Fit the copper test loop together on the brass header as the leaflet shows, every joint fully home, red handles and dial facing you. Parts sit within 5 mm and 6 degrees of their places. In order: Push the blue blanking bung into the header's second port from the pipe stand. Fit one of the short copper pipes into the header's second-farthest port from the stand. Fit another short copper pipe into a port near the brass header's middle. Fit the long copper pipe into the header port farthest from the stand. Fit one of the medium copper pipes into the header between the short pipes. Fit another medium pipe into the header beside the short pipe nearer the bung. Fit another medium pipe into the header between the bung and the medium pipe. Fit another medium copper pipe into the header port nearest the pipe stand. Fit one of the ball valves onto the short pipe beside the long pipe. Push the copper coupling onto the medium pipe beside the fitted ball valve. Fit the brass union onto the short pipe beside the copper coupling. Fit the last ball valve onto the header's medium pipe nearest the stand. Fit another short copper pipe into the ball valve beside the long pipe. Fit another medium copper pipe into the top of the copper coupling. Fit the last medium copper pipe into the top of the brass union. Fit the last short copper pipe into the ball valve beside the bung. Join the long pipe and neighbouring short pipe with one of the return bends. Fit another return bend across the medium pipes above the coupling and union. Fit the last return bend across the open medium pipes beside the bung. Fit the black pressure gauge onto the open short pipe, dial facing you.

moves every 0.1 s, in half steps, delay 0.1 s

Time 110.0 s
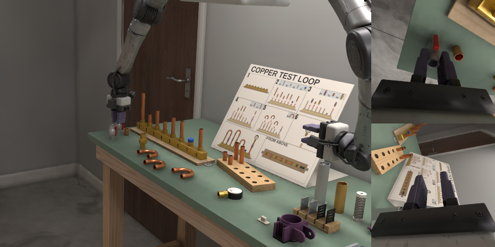C515 R586589566443500582500400500026e593522484 L435636743500600500577500437020e465517722

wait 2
L503478501500492500500
L504460500500482500500
L505456501500462500500
L514464496500442500500
L519470496500434500500
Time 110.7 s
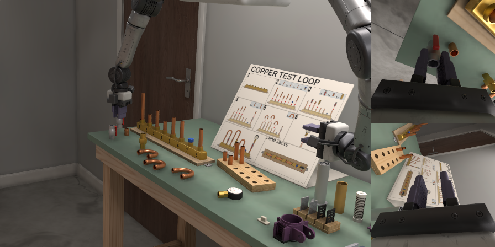C515 R586589566443500582500400500026e593522484 L436628743500600500589500455020e463505727

L520472498500434500500
L520476495500434500500
L522478494500434500500
L523478496500434500500
L524478497499434498500
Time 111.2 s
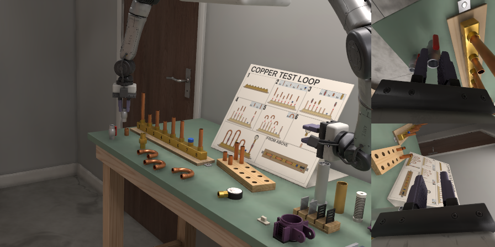C515 R586588566443500582500400500026e593522484 L442621742500600500599500517020e463496732

L526480496499432498500
L527480495500432500500
L525480495500434500500
L525482495500434500500
L527482495500434500500
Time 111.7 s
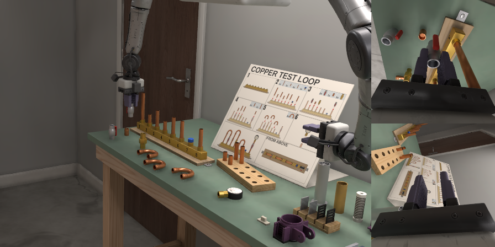C515 R586589566443500582500400500026e593522484 L449616741500600500568500573020e463489734

L527482495499436498500
L525484495499440498500
Re501500502 L523486496500442500500e482484492
L519488496500456500500e480486489
L510492497500474500500e486490492
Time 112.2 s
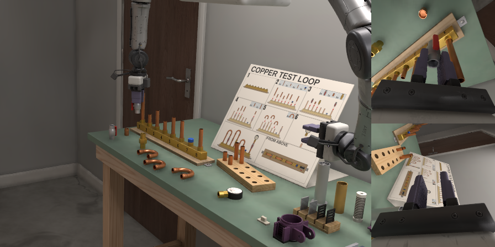C515 R586589566443500582500400500026e594522484 L456612740500600500516500599020e459484733

L509496499500482500500e492496495
L506496499500486500500e495496496
L506496499500486500500
L506496499500486500500
L507496500502486499500
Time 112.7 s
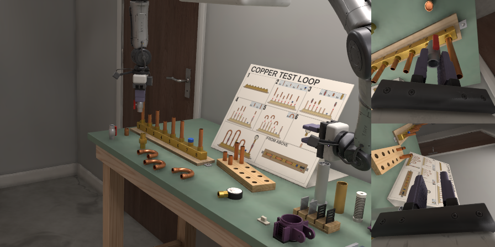C515 R586589566443500582500400500026e594522484 L458610739500600499499501600020e458483732

Re501500502 L506496499501486502500e488498491
Re501500502 L505496497501486502500e484498489
L505496497500486500500e480498486
L506498499500488500500
L506498499500488500500e480502486
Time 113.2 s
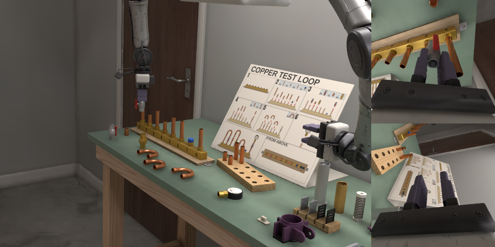C515 R586588566443500582500400500026e594522484 L460609739500600500487500599020e455482730

L507498500502488499500
L506496499500488500500e479502484
L506496499500490500500e474502480
L504496500502490499500e475502482
L505498501502488499500e479502484
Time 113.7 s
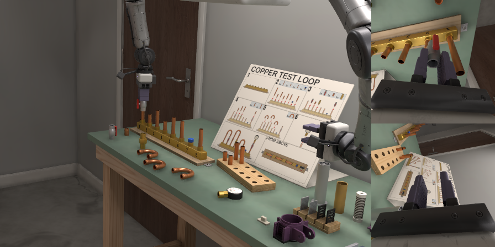C515 R586589566443500582500400500026e594522484 L461609738500600500476500597020e449483726

L508496502500488500500e480506482
L504496500500490500500e475506478
L503498501500490500500e477510477
L504498500500490500500e475510473
L507496500500488500500e471518466
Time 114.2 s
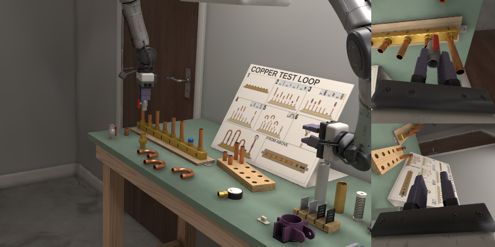C515 R586588566443500582500400500026e594522484 L463608738500600500466500594020e443485719

L514494496500476500500e445538426
L526492496502464499500e431580378
L523494496502466499500e448594373
L518506499500482500500e482570422
L513512502e501540469
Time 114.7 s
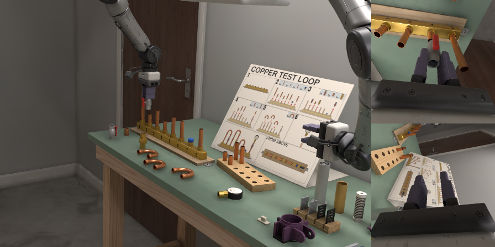C515 R586588566443500582500400500026e594522484 L468607737500600500444500583020e431502695

hold
L502502499
hold
hold
L500506500500498500500
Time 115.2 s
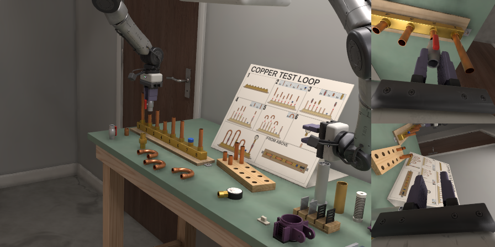C515 R586588566443500582500400500026e594522484 L469609738500600500444500583020e431504694

L500514500500496500500e504524484
L500514500e506530478
L499512498e504522484
L498510501e504520484
L500512500e506524483
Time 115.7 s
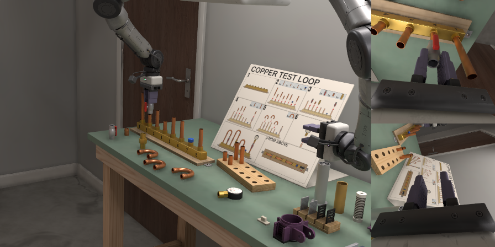C515 R586589566443500582500400500026e594522484 L469612738500600500443500582020e432511690

L500514500e507524484
L500516500e508524486
L500516500e508524486
L500514500e508522486
L500506500
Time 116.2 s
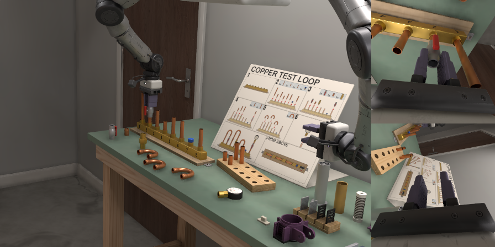C515 R586589566443500582500400500026e594522484 L469616738500600500443500582020e434517686

hold
hold
hold
L500500500
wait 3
L500500500500500500513
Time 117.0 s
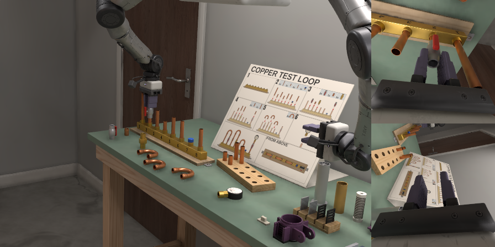C515 R586589566443500582500400500026e594522484 L468616738500600500443500582020e434517686

hold
hold
hold
hold
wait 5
L502494499
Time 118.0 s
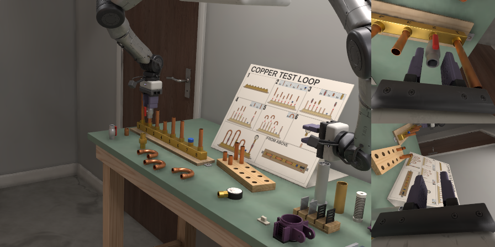C515 R586589566443500582500400500026e594522484 L468616738500600500443500582033e434517686

L502478499e492500482
L493462500e487502466
L475454496e483500452
L455460494e484502445
L434480490e490510441
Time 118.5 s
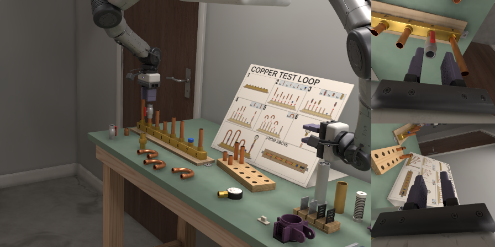C515 R586589566443500582500400500026e594522484 L463607737500600500443500582033e431517676

L426504488e499516447
L431530490e505518469
L445554493500502500500e513522495
L460576496e525532506
L475586496e538542513
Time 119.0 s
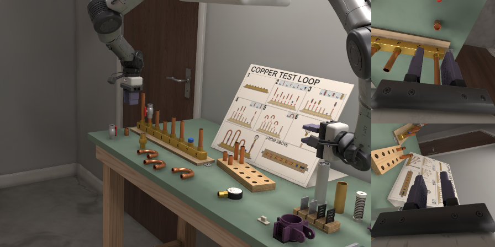C515 R586589567443500582500400500026e594522484 L447617735500600499444501583033e434523670

L487584498e542542520
L495572499e536532525
L497552499e528522520
L498530501
hold
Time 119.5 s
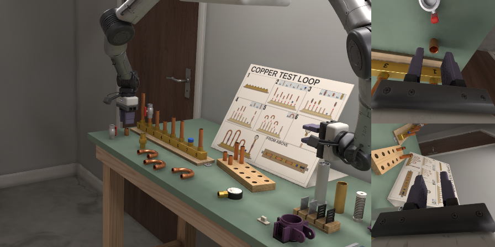C515 R586588566443500582500400500026e594522484 L445634734500600499443501583033e443532675

L500502500
hold
hold
L501520502502502499500
L499540503
L503544501500500500500
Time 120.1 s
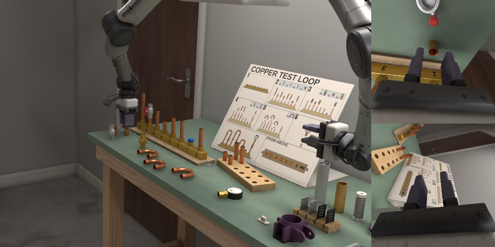C515 R586589566443500582500400500026e594522484 L445638735500600500444500583033e446535677

L500534500
L500518500
hold
L500500500
L500500500500500500467
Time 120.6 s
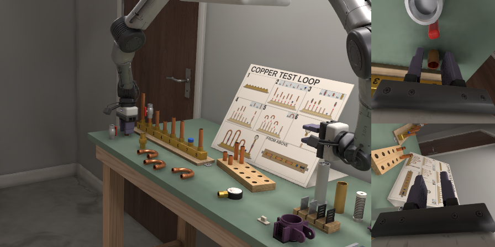C515 R586589566443500582500400500026e594522484 L445644735500600500444500583033e451537679

hold
L500500500
hold
hold
hold
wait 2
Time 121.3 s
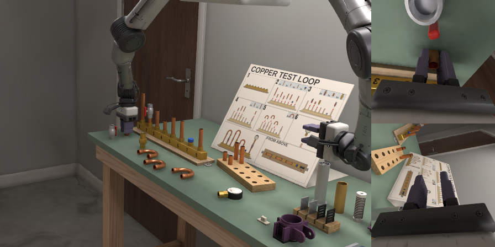C515 R586589566443500582500400500026e594522484 L445644735500600500444500583018e451537679

L500496500
L500474500
L500448500
L503420498
L512402497
L522398494
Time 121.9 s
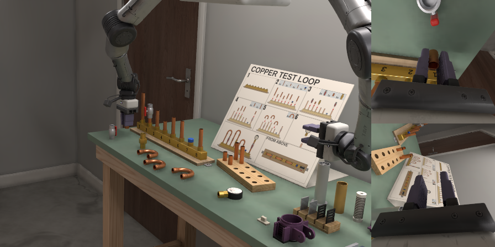C515 R586588566443500582500400500026e594522484 L446630734500600500444500583018e437527673

L533406490
L547424486e475474469
L560440483e498508457
L574460480e519538449
L584474476e527540463
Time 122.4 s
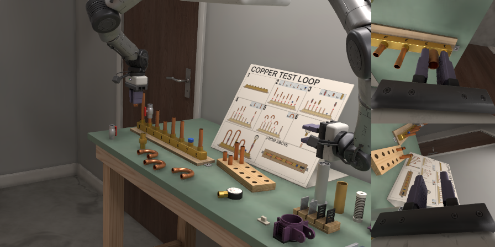C515 R586589566443500582500400500026e594522484 L458608731500600500444500583018e433524663

L587486474
L577496478
L552510486
L526518494
L508514498
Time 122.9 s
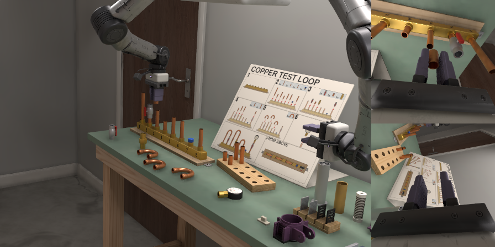C515 R586589566443500582500400500026e594522484 L476607725500600500444500583018e438530660

hold
L500500500
hold
L500502500
L500510500
L500518500
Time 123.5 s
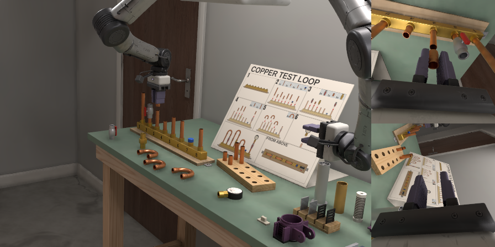C515 R586589566443500582500400500026e594522484 L477609725500600500444500583018e439531660

L501518502
L500514500
L500512500
L500514500
L500516500
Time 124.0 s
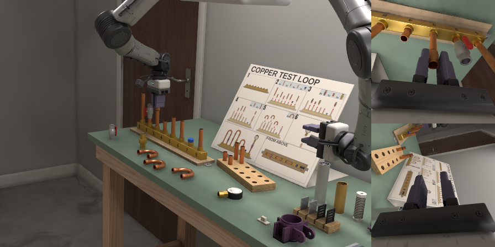C515 R586589566443500582500400500026e594522484 L477613725500600500444500583018e441533661

L500516500
L500516500
L500514500
L500508500
hold
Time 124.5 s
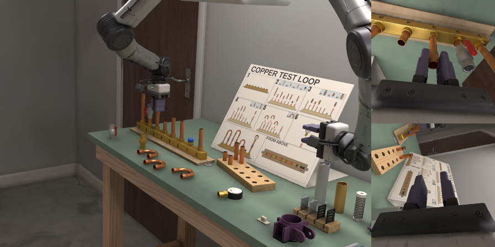C515 R586589567443500582500400500026e594522484 L477617725500600500444500583018e442534661

hold
L502500499
hold
hold
hold
L500502500500500500513
